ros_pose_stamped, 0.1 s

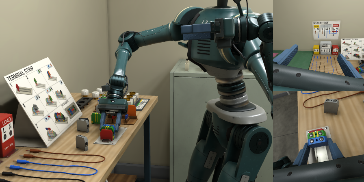R 465 -62 39, 34 61 -71, 87 -49 0, 49. L 370 465 459, 91 -41 -7, -41 -87 -26, 110. Base. Camera 841 1571 602, -28 -93 -24, -96 29 -2
right_pose: {position: {x: 0.4648, y: -0.0618, z: 0.0394}, orientation: {x: -0.798, y: -0.468, z: -0.326, w: 0.192}}
right_gripper: {position: 0.0488}
left_pose: {position: {x: 0.3699, y: 0.4647, z: 0.4587}, orientation: {x: 0.688, y: -0.246, z: 0.680, w: 0.054}}
left_gripper: {position: 0.1100}
base: {forward: 0.0000, left: 0.0000, turn_left: 0.000}

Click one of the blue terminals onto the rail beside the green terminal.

right_pose: {position: {x: 0.4642, y: -0.0624, z: 0.0276}, orientation: {x: -0.802, y: -0.469, z: -0.318, w: 0.189}}
right_gripper: {position: 0.0392}
left_pose: {position: {x: 0.3710, y: 0.4648, z: 0.4581}, orientation: {x: 0.689, y: -0.246, z: 0.680, w: 0.054}}
base: {forward: 0.0000, left: 0.0001, turn_left: 0.001}
